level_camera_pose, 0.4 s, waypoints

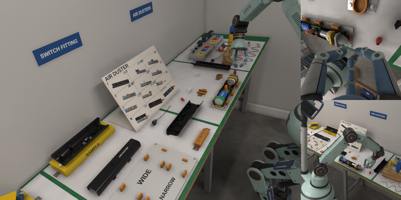R 451 609 1200, -14 87 -48, 81 37 45, 22, tips 0 -19 146, 16 10 147, -16 9 146. Base. Camera 1498, -7 55 83, 99 12 0
R613652550486587452581537545022t500500500i500500500m500500500 B500500500

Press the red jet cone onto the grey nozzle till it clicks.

R613652556512596473596496529023i501500500
